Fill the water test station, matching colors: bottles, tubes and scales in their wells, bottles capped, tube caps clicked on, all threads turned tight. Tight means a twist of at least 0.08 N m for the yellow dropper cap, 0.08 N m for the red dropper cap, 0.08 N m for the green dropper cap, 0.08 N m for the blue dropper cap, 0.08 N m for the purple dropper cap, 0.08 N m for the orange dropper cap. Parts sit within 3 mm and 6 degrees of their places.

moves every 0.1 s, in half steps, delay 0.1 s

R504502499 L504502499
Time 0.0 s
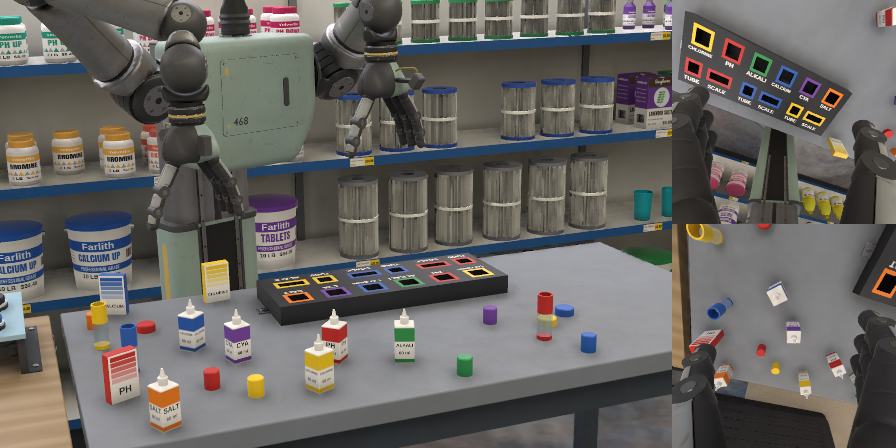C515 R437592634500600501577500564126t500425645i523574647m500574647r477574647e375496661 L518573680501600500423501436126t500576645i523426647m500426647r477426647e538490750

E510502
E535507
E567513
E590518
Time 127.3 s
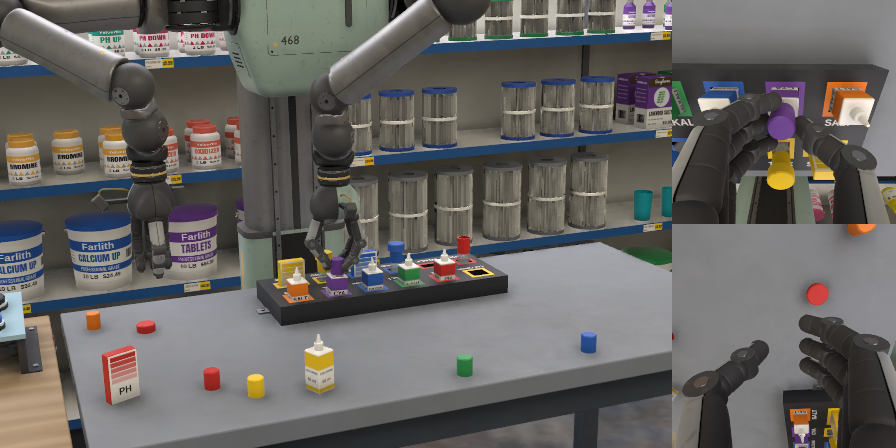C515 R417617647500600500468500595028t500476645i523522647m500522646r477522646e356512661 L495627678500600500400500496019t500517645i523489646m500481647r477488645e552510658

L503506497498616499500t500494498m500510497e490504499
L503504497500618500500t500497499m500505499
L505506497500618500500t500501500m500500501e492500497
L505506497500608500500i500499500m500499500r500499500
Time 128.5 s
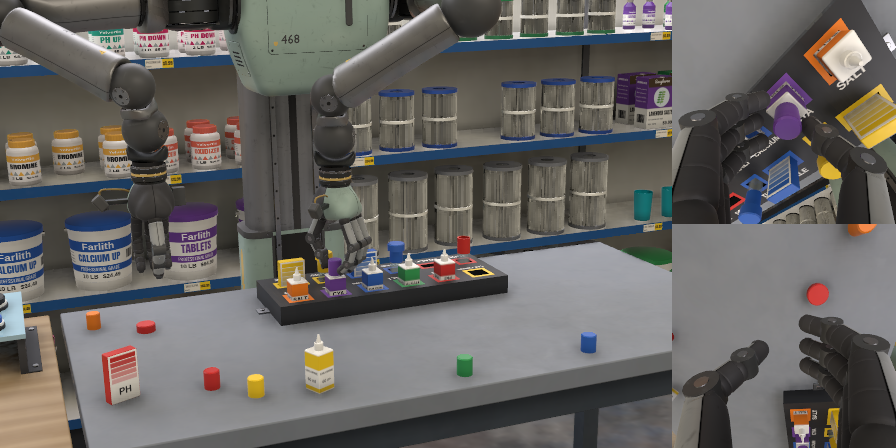C515 R417617647500600500468500595028t500476645i523522647m500522646r477522646e356512661 L496627678500600500409500541035t500526645i523477646m500473647r477477646e556515659

L503502497500382500500i500498500e503524503
L501502498500384500500r500499500
L503504499500384500500e497516501
L503504499500382500500
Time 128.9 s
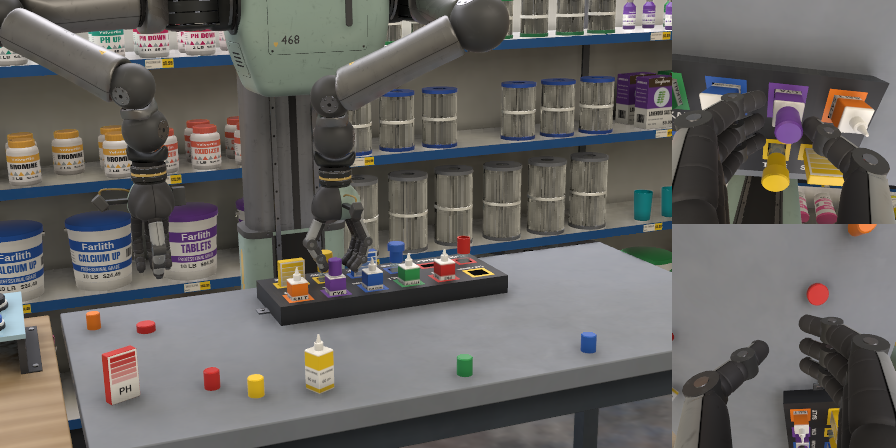C515 R417617647500600500468500595028t500476645i523522647m500522646r477522646e356512661 L496627678500600500411500454036t500527645i523475647m500474647r477475646e559521660

L503504499502384501500
L501504498502382501500e503526505
L503502497500382500500e494510500
L503502497500384500500e491498497
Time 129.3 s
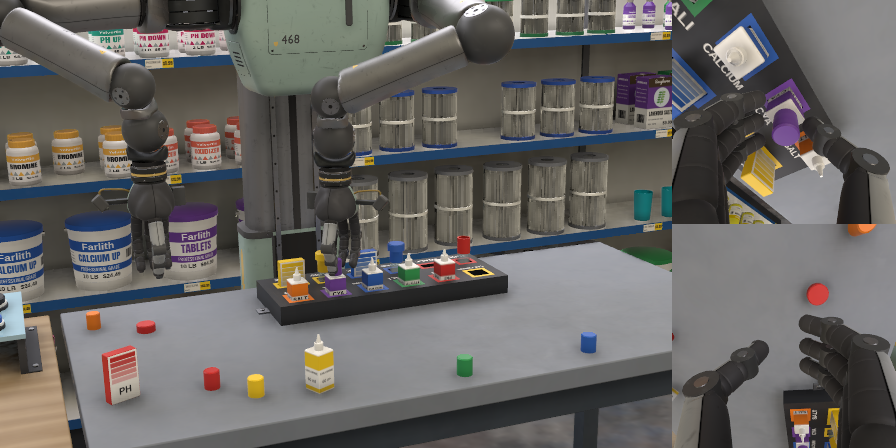C515 R417617647500600500468500595028t500476645i523522647m500522646r477522646e356512661 L496627677500600500479500402036t500527645i523475647m500474647r477475646e562526662

L503502499500384500500e487494496
L503504499500382500500e488502498
L503504499500382500500e489498496
L503504499501384503500e492496497
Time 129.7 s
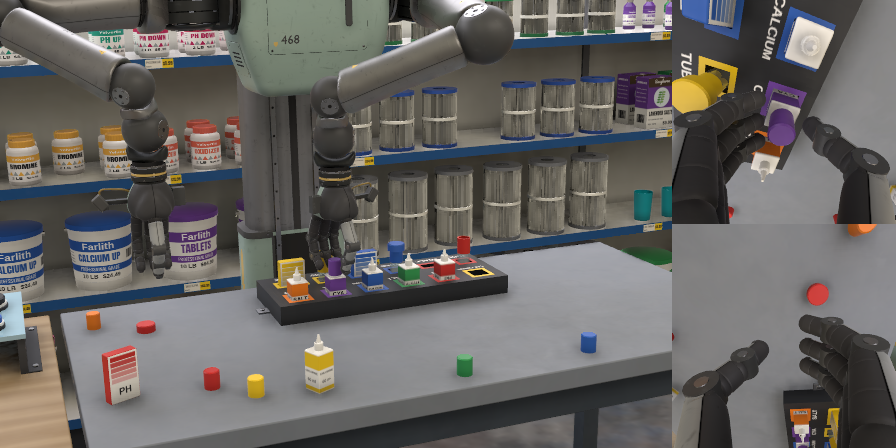C515 R417617647500600500468500595028t500476645i523522647m500522646r477522646e356512661 L496627678500600500572500430036t500527645i523475647m500474647r477475646e562526661

L501502498501386503500e491494497
L503502499502384501500e487492496
L503504499500384500500m500502499
L503504499500384500500t500497500i500504500m500505499r500503500e491500497
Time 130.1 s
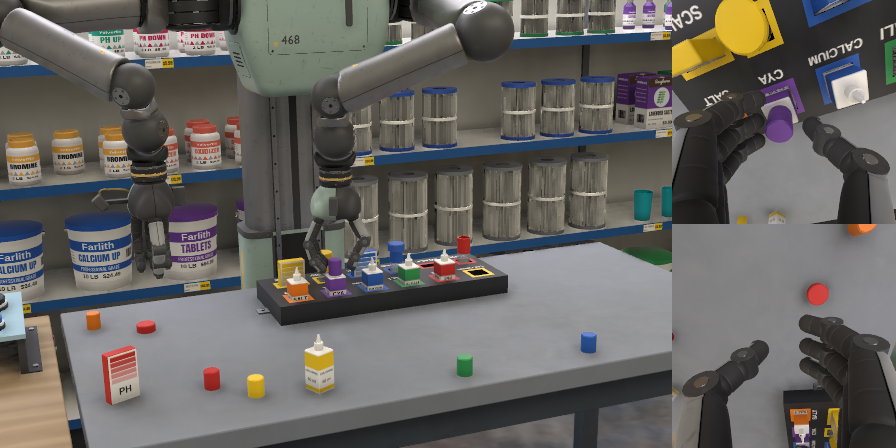C515 R417617647500600500468500595028t500476645i523522647m500522646r477522646e356512661 L496627677500600500600500500036t500527645i523475647m500474647r477475646e562525661

L503502497502384501500t500493500i500507500m500508500r500507500e491496497
L503502497502394501500t500490500i500510500m500510500r500510500
L503504499500410500500t500489500i500511500m500510500r500511500
L503504499500462500500t500493498i500504499m500503499r500503499
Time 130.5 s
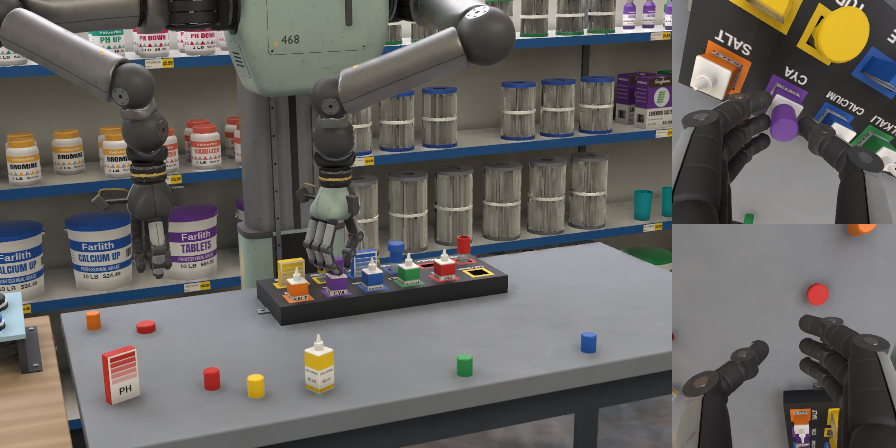C515 R417617647500600500468500595028t500476645i523522647m500522646r477522646e356512661 L496627677500600500562500578021t500520645i523483647m500481647r477483646e563528662

L504504499500526500500t500486494i500506497m500508496r500505497e487488494
L504504499500574500500t500479489i500508496m500514494r500508496
L504504499500602500500t500479489i500509496m500516493
L503502499500614500500t500481491i500508497m500520493r500508497e477466488
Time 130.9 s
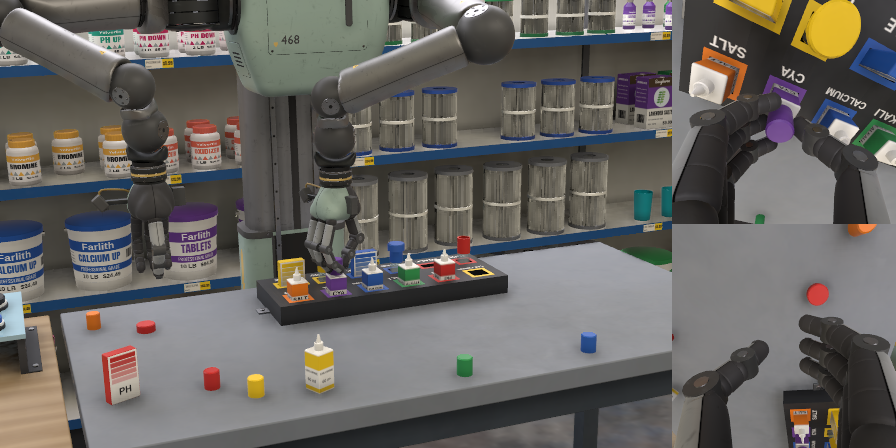C515 R417617647500600500468500595028t500476645i523522647m500522646r477522646e356512661 L496627678500600500585500552018t500514643i523490644m500478647r477489644e562526662

L503502497500616500500t500484493m500523493r500505499e480476491
L503504497500616500500m500525492
L505504497501618498500i500502500m500527491r500502500
L503502497499616497500i500502500
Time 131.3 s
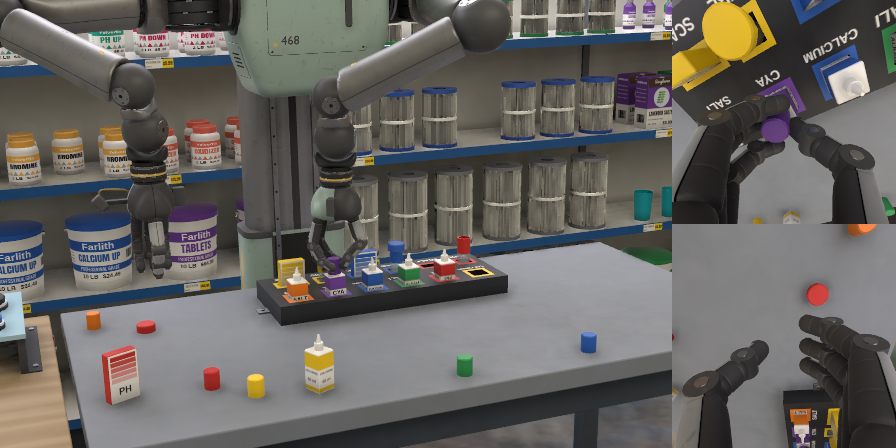C515 R417617647500600500468500595028t500476645i523522647m500522646r477522646e356513661 L496627677500600500594500467017t500511642i523496642m500477647r477495642e560521660

L501504496500616500500t500485493r500502500
L501504498500618500500e469466492
L503504499500616500500
L503504499498616499500
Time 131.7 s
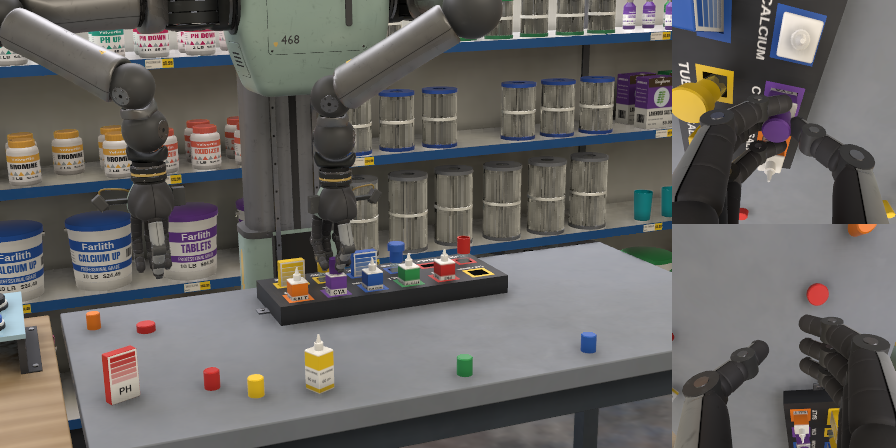C515 R417617647500600500468500595028t500476645i523522647m500522646r477522646e356512661 L496627677500600500524500403017t500512643i523498642m500477648r477497642e555513658

L503504499498616499500t500483492i500501500m500527490
L504504499499618497500e474484496
L504504499501618498500e486498497
Re489502520 L507504498500618500500e498508499
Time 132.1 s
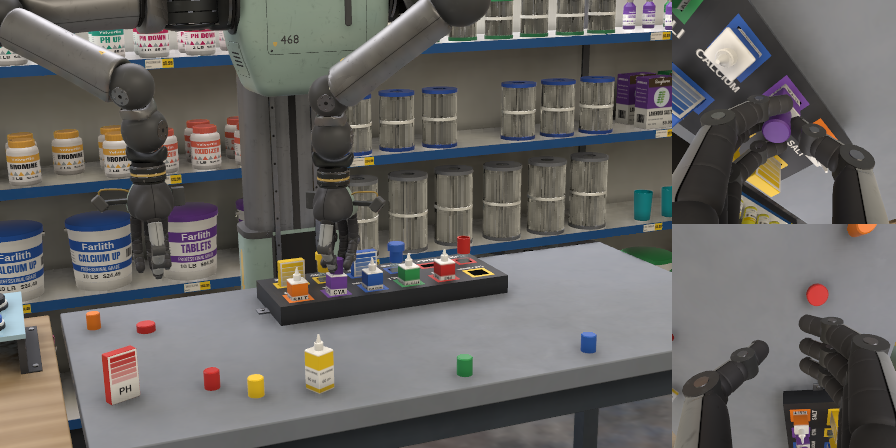C515 R417617647500600500468500595028t500476645i523522647m500522646r477522646e356512661 L495627677500600500449500414017t500512643i523498642m500478648r477497642e552510658

L509504499498616499500e494502498
L509504499498618499500e486492497
Re489502521 L509504497498616499500e490498499
Re489502521 L509504499498616499500e492500499
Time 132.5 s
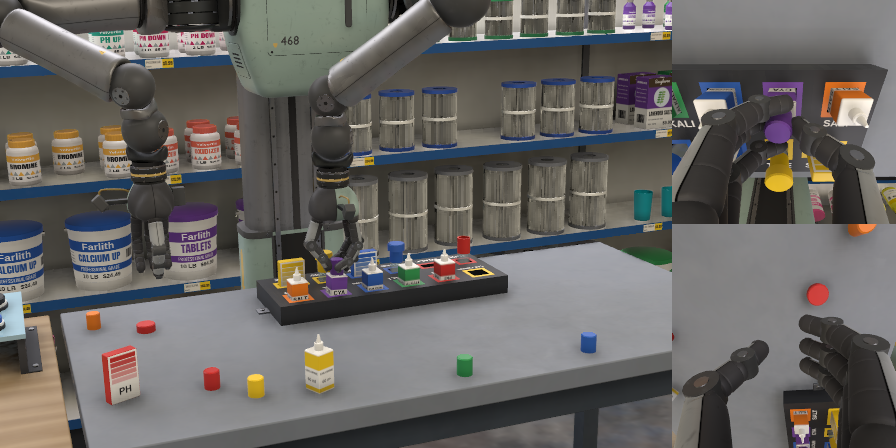C515 R417617647500600500468500595028t500476645i523522647m500522646r477522646e356513661 L495627677500600500400500496018t500514644i523498642m500479648r477497642e552510658

L508506501501618498500e490502499
L509506503501618498500e486494497
L512504502501620498500t500483493i500499501r500496502e492498499
L510504501500608500500t500484493m500523491r500498501e494498500
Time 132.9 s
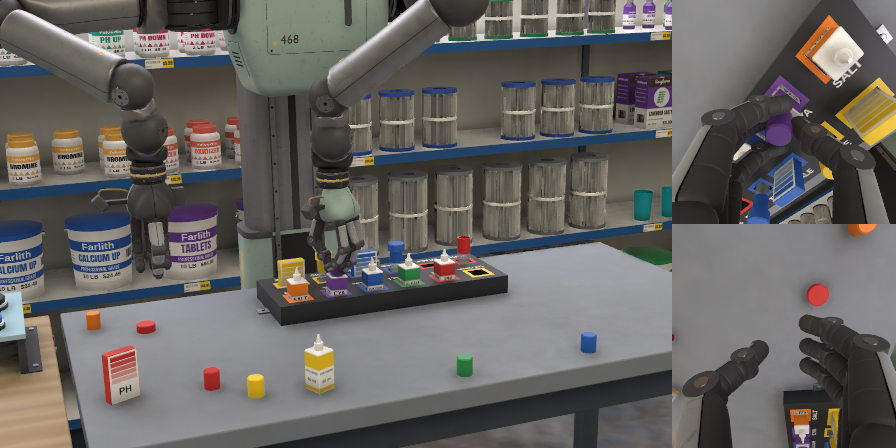C515 R417617647500600500468500595028t500476645i523522647m500522646r477522646e356513661 L495628677500600500425500567017t500514644i523498642m500479648r477499642e551510658

L512504502500592500500m500523491
L513504498500560500500t500485493i500499500r500496501
L509504497500526500500t500486494i500498500m500521492r500496501
Lt500487495i500498501m500522492r500497501
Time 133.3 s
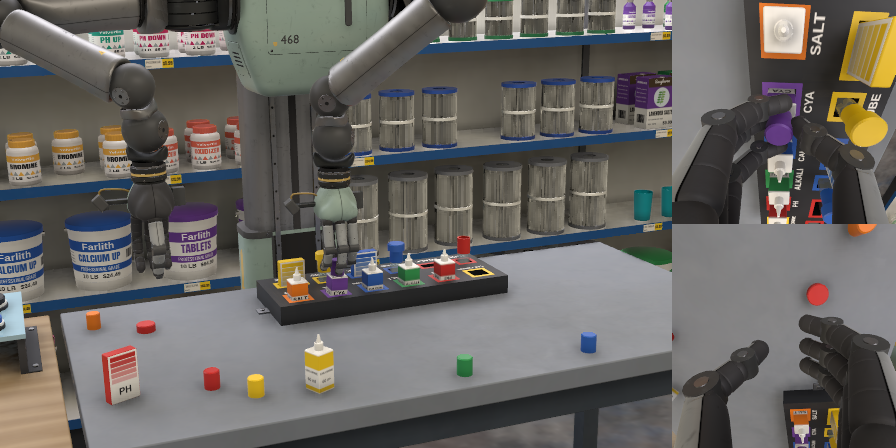C515 R418617647500600500468500595028t500476645i523522647m500522646r477522646e356513661 L495628678500600500473500596017t500514644i523497642m500479648r477497642e550508658

hold
Rt500499500r500501500 Lt500486494i500500501r500500501
R497504501t500496500i500504500m500504500r500505500 Lt500493498i500501500m500511497r500501500
R490508505 L505506497t500500499i500501499m500500501
R477514511500498500500t500496500 L505506497500498500500t500501500i500500499m500499500r500500499
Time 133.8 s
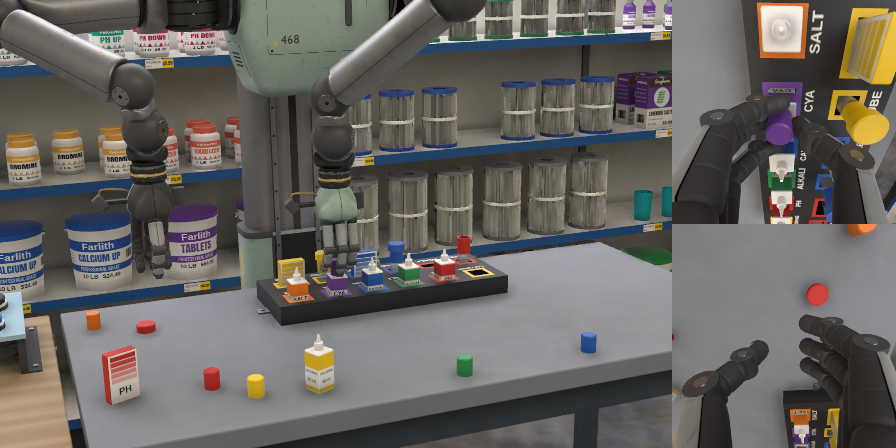C515 R417617647500600500468500595029t500476645i523523647m500523646r477523646e356513662 L495628678500600500474500597018t500514644i523496643m500479648r477496643e550508658

R462522519500496500500m500502500 L505506497500492500500i500499500r500499500
R444530528500494500500 L503506497500486500500t500500499i500498500m500499499r500498500
R429534535499494502500 L501504496500486500500t500501499i500497500m500499499r500497500
R419540540499492502500 L501502498500486500500t500505500i500492501m500495500r500492501
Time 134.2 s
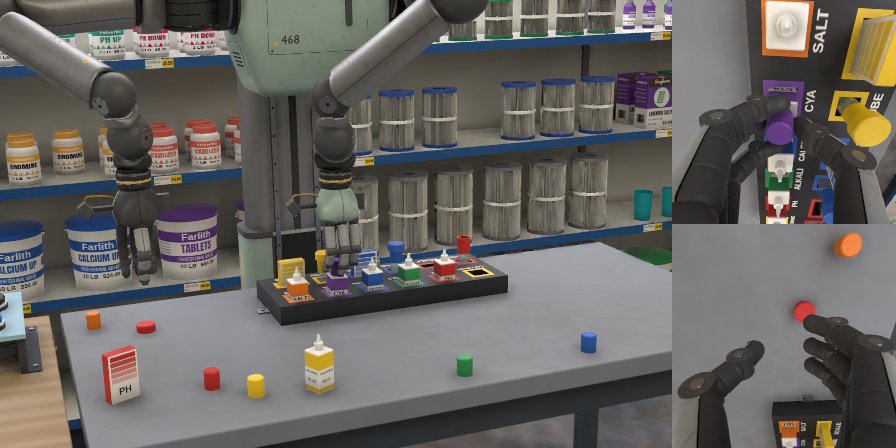C515 R408621651500600500465500594036t500472645i523526647m500526646r477526646e350513672 L496628678500600500469500595021t500516644i523496643m500477648r477495643e551509658

R420540538500492500500 L503502499500486500500t500511500i500485502m500492499r500485502
R427536535500494500500 L503496499500490500500t500511501i500483503m500494499r500484503
R440530528500494500500e484486585 L503484497t500505501i500490503m500501500r500490503
R458522520e488490566 L508466488500496500500i500493502m500502500r500494502
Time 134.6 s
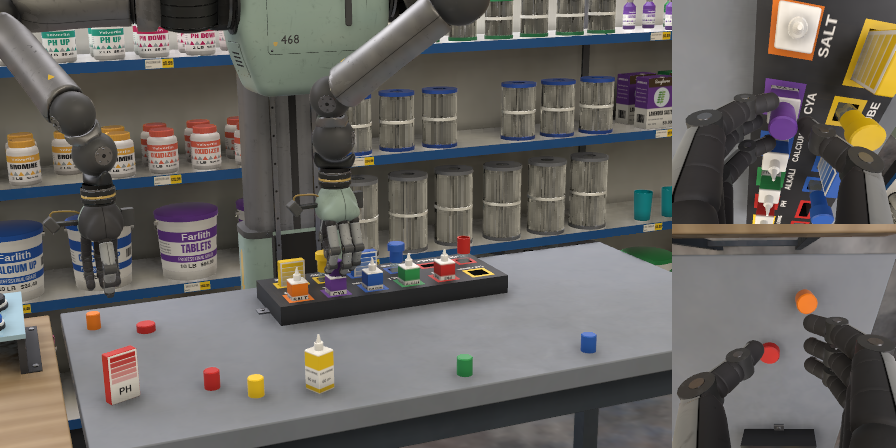C515 R391629660500600500460500592037t500472645i523526647m500526646r477527646e345511690 L496627678500600500460500592035t500524644i523484644m500471647r477483644e551509658

R475514511e494492549 L516450476500488500500t500503500i500494501m500499500r500494501
R487508506 L530454455502462501500m500499500
R499504502 L544472432502428501500m500500499
L553488417500404500500m500502500
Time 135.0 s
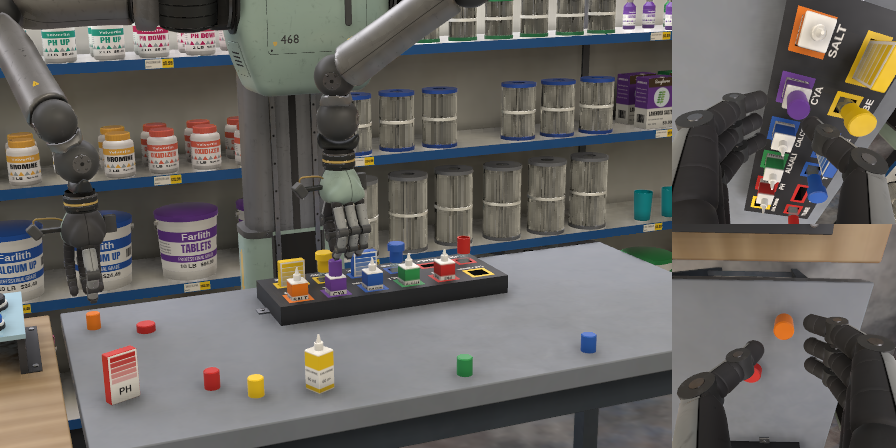C515 R383633664500600500459500591037t500472645i523526647m500526646r477527646e344510697 L499618673500600500447500585038t500527645i523475646m500472647r477476646e558502659

L555498411500396500500
L552502414499396502500m500501500
L553502417500396500500
L553504417500394500500
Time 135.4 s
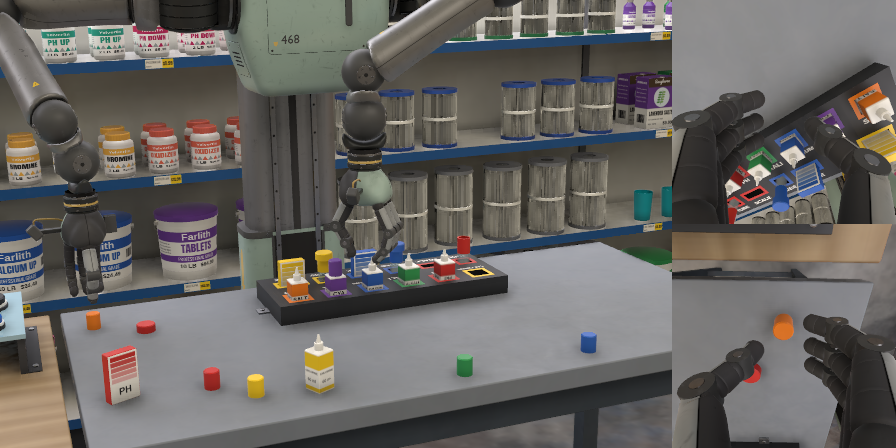C515 R384633664500600500459500591037t500472645i523526647m500526646r477527646e344510697 L510616654500600500403500525038t500528645i523474646m500473647r477474646e571503663

L551504416500394500500
L553504417500396500500
L553504417500396500500e515514505
L554504415500394500500e508512507
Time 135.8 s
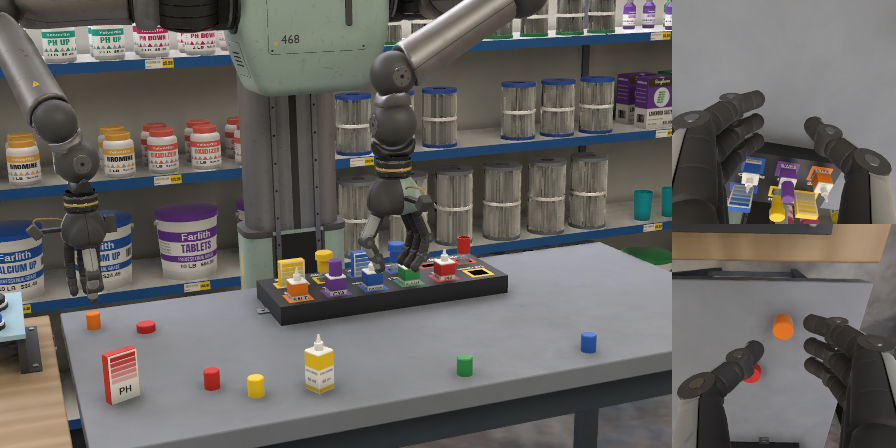C515 R384633664500600500459500591037t500472645i523526647m500526646r477527646e344510697 L523616634500600500421500439037t500528645i523474646m500474647r477474646e578509665

Re497494522 L552502414500396500500e503516503
L554502415500394500500e498520499
L553506417500394500500e489516496
L553520417498404499500e481526494
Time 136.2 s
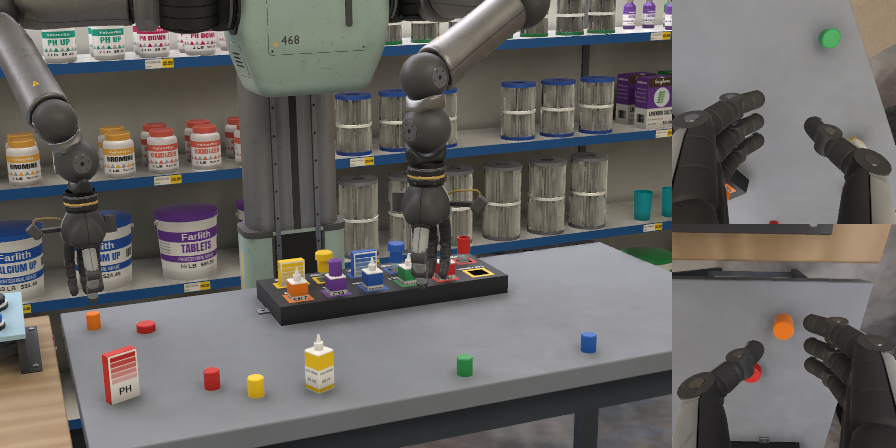C515 R384633664500600500459500591037t500472645i523526647m500526646r477527646e344510698 L533616618500600501480501402037t500528645i523474646m500474647r477474646e577513665

L551538416498420499500e465536490
L542558432500446500500e455542489
L524572460500478500500
L513570481
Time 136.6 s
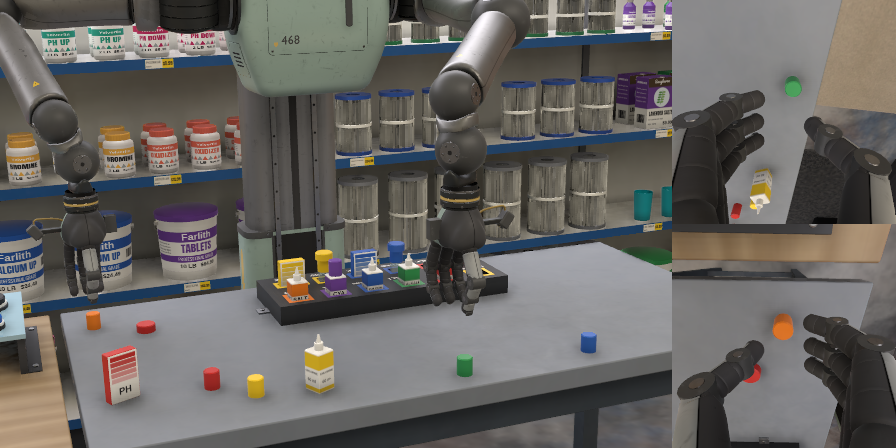C515 R384633664500600500459500591037t500472645i523526647m500526646r477527646e344510697 L543622602499600501539501408037t500528645i523474646m500474647r477474646e567522662

L508550490
L504528493
L504516495
hold
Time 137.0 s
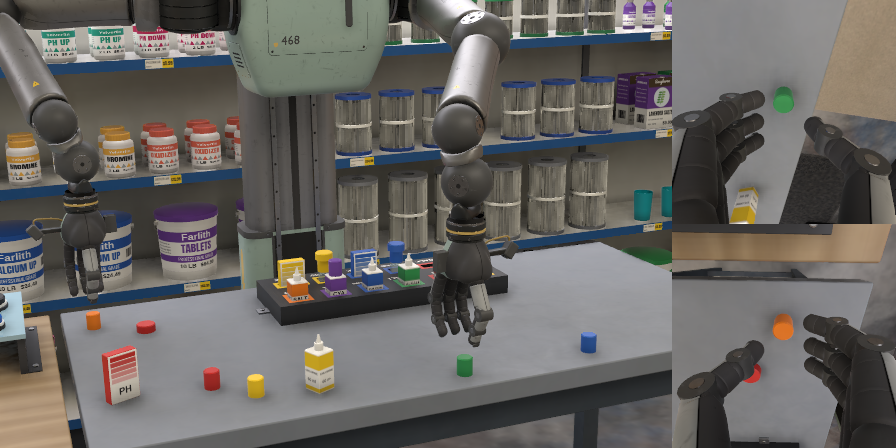C515 R384633664500600500459500591037t500472645i523526647m500526646r477527646e344510698 L544633600500600500541500409037t500528645i523474646m500474647r477474646e560529662

hold
hold
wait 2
L503506492
R503500499
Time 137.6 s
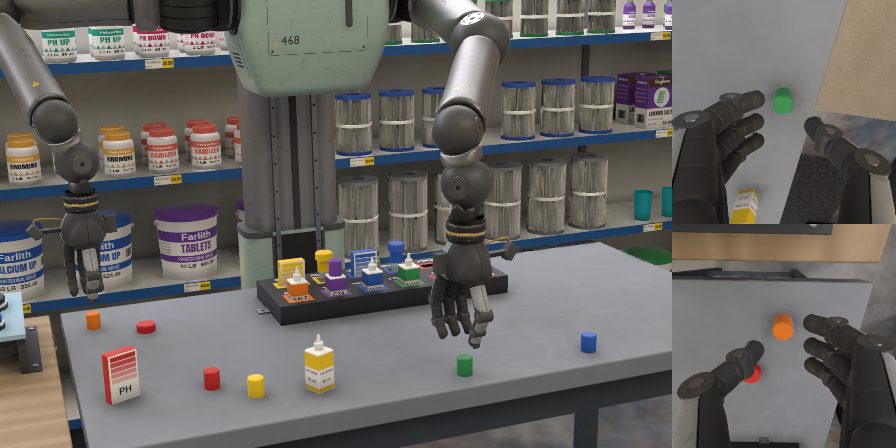C515 R384633664500600500459500591037t500472645i523526647m500526646r477527646e344510698 L544633600500600500541500409037t500528645i523474646m500474647r477474646e560529662

hold
hold
R503504497 L502508494
R505512497 L501518496
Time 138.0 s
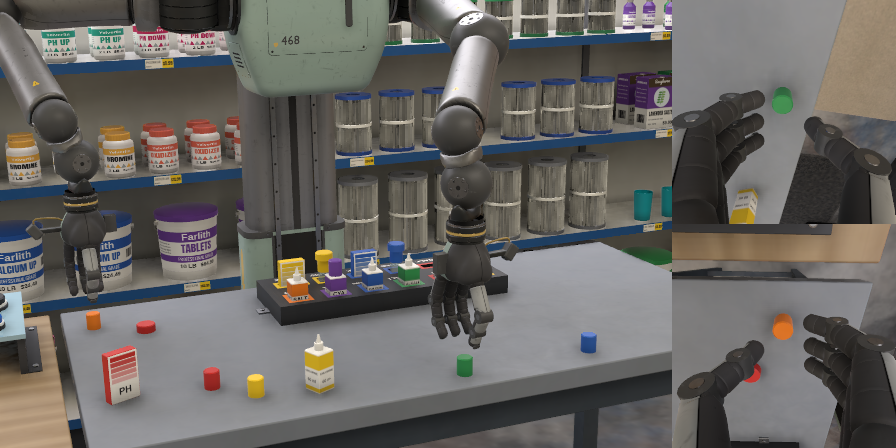C515 R384632664500600500459500591037t500472645i523526647m500526646r477527646e344510698 L544633600500600500541500409037t500528645i523474646m500474647r477474646e560530662

R505524497e501494492 L501530496
R505538497e503492472 L502546494
R505548497t500502500i500498500m500499500r500499500e506498462 L503556492t500499500i500501500m500502500r500501500
R505544497t500505500i500495500m500495500r500495500 L500550494t500495500i500505500m500505500r500505500
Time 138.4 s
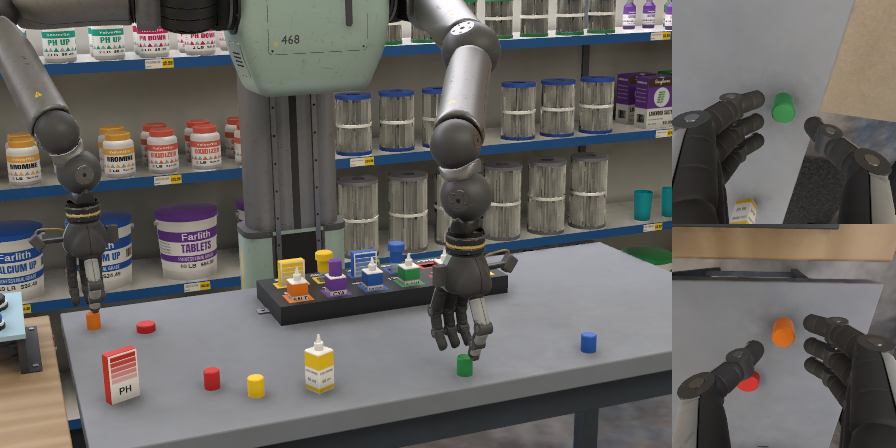C515 R384639664500600500459500591037t500472645i523526647m500526646r477527646e344510692 L544639600500600500540500409037t500528645i523474646m500474647r477474646e556533662

R503530497t500509500m500492500r500492500 L503538492t500492500i500508500m500509500r500508500
R503516499t500505500i500495500m500495500r500491500 L504522493t500490500i500504500m500505500r500505500
Rt500505500i500495500m500495500r500496500 L503512492t500495500i500505500m500505500r500505500
Rt500504500i500495500m500496500r500496500 Lt500495500i500504500m500504500r500504500
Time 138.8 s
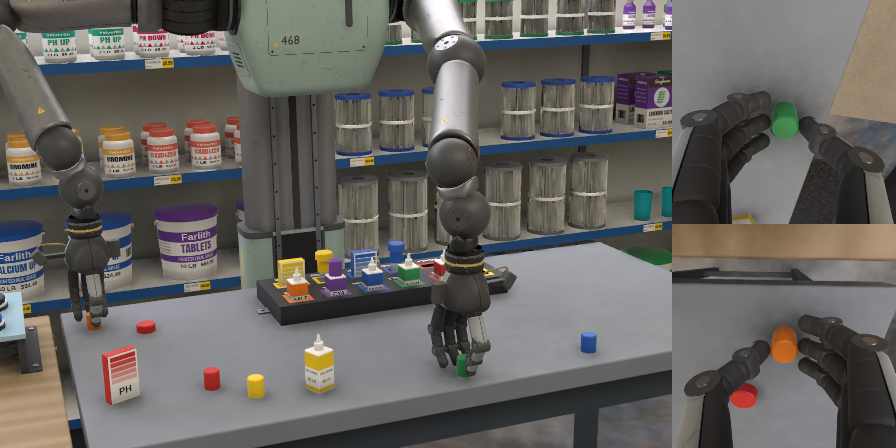C515 R384644664500600500459500591024t500478645i523520647m500520646r477518646e346512685 L544645600500600500540500409023t500520645i523480646m500480647r477480646e550538663

Rt500504499i500498500m500498500r500499500 Lt500491497i500506499m500506499r500506499
Rt500517493i500492497m500492497r500492497 Lt500478490i500511496m500513496r500511496
R503500499t500527486i500487494m500485494r500486494 Lt500471484i500515494m500517493r500515494
R503488499t500526487i500487495m500484494 L503496492t500478489i500509496m500517493r500509496
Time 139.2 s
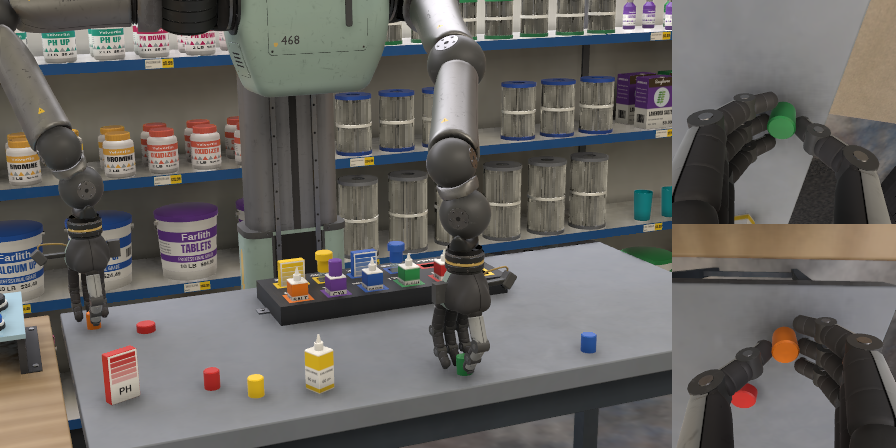C515 R384644664500600500459500591018t500486643i523513644m500521647r477512644e346512685 L544645600500600500540500409017t500513642i523490643m500478648r477490643e550538663

R503474499t500519491i500492497m500479492r500491497e490480535 L503482492t500486494i500505499m500519494r500505499
R503450499t500511496i500498500m500476492r500498500 L503456492t500495499i500498501m500520494r500499501
R503428499t500506499i500502502m500479494r500501502 L503434497t500499501i500496503m500519495r500496503
R507406498t500502500i500504502m500482495r500504503 L502412501t500501501i500495502m500517495r500495502
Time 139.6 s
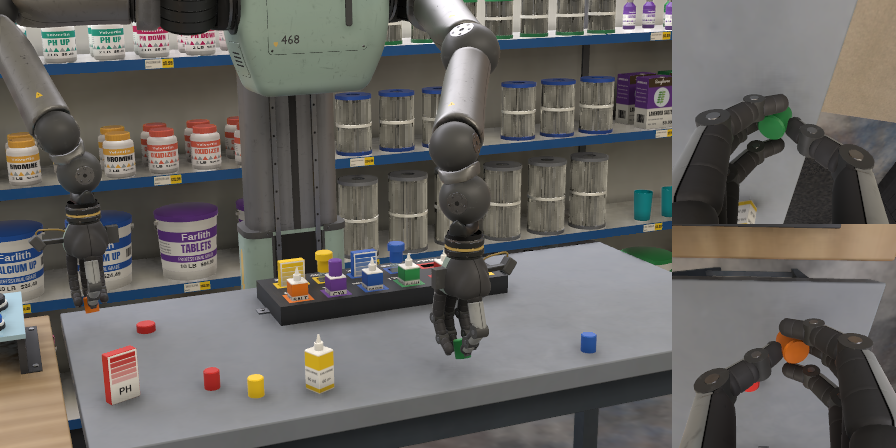C515 R384635664500600500459500591017t500491641i523506642m500525648r477504641e345509690 L544637600500600500541500409017t500510641i523494642m500475648r477494642e556534662

R517394493499494502500t500501501i500505503m500484496r500505503 L500400513500494500500t500502501i500495502m500514496r500494502
R546416475499470502500t500499500i500506502m500487496r500506502 L494420549502472501500t500501501i500495502m500512497r500495502
R577446458502444501500t500498501i500506502m500489497r500506502 L488446580502446501500t500501501i500495502m500509498r500495502e600454534
R599472451502420501500t500499500i500505501m500491497 L486474599502424501500m500507498e595472543
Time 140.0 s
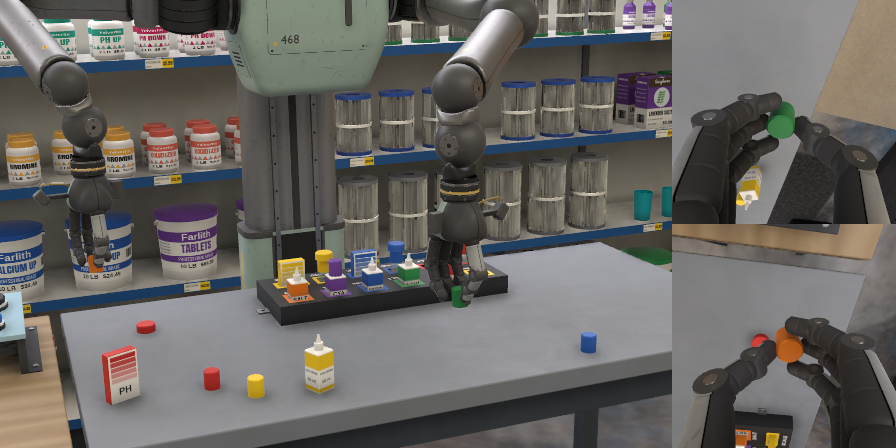C515 R391615661500600499445501584019t500485644i523511645m500522648r477510645e344503699 L542617608500600499554499416019t500517645i523488645m500480647r477488645e573521664

R606494455501408503500t500499500i500504501m500493498r500504501 L485496609503408503500t500500499i500497501r500497501e582504544
R611502464499402502500r500503501 L483506614503402503500t500499499m500505498e571524547
R615502473500400500500t500502499m500493498 L483506614501400503500i500498500r500498500e556526542
R611502484500404500500t500506498i500499500m500492498r500499500 L482506610501404503500t500497499i500499500r500499500e542512533
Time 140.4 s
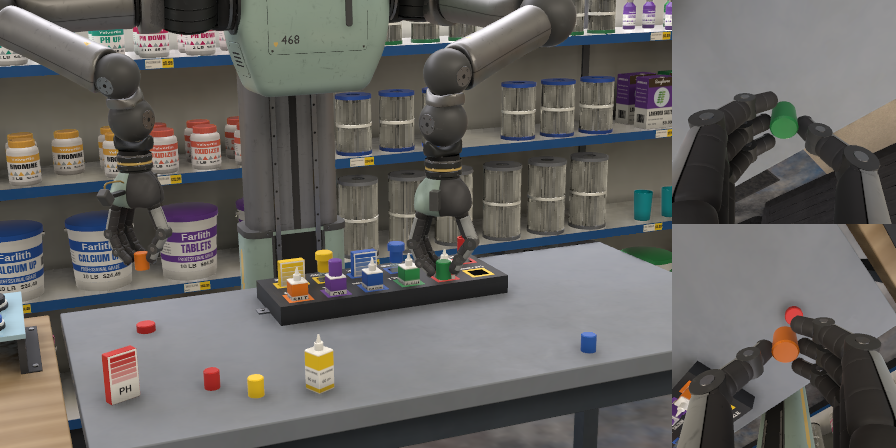C515 R414613652500600500404500528020t500481645i523515646m500519647r477514646e350512673 L539615632500600499595499469020t500519645i523485646m500482647r477485646e590520673

R606502491500406500500t500509497i500497499m500491497r500497499e570526397 L483506606504408501500t500494498i500501499m500506498r500501499e535500529
R606502500500408500500t500510497e582518399 L484504604504408501500t500490497i500503499m500507498r500503499e521486518
R606502510500410500500t500508497e597502400 L485506602502410501500t500489496i500504499m500508498r500504499e514478509
R607502521500408500500t500507498i500499500e617480398 L485504602501408503500t500489496i500504499m500509497r500504499e510482508
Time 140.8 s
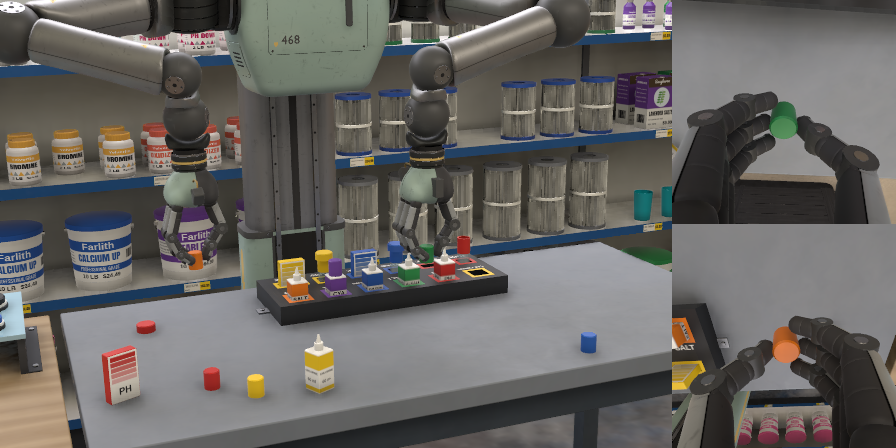C515 R437613651500600500410500457019t500483644i523513645m500520647r477512645e367519648 L535615656501600499592500538019t500518645i523486645m500481647r477486646e598521679

R602502528500406500500t500505499i500500501m500492498e633468405 L485504602501408503500t500491497m500511497e502478501
R599502537499406502500t500503499i500501500r500501500e640484422 L487506601502412501500t500496499i500500501m500509497r500500501e494490492
R598502548500402500500t500502499i500502500m500493498e647504440 L488510591502428501500t500498500i500498501m500509498r500498501e485492489
R597504558500402500500t500501500i500502501r500502501e651512458 L489514577501448503500t500499500m500508498e480496483
